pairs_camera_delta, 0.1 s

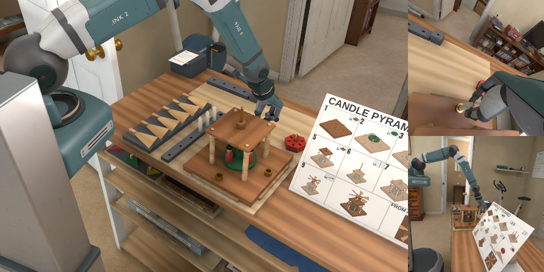R 187 -37 1214, -22 80 56, 87 -9 48, 6, tips 13 25 126, 20 48 121, 6 44 74. Base. Camera 843, -1 -78 -63

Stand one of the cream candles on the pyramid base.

position x=+0 y=+4 z=+2 rotation rx=+1.1 ry=+1.7 rz=+0.9 grip=-6 thumb thumb_x=+2 thumb_y=+8 thumb_z=-1 index index_x=+0 index_y=-6 index_z=-3 middle middle_x=+0 middle_y=+0 middle_z=-1 | base forward=+0 left=+0 turn_left=+0.0
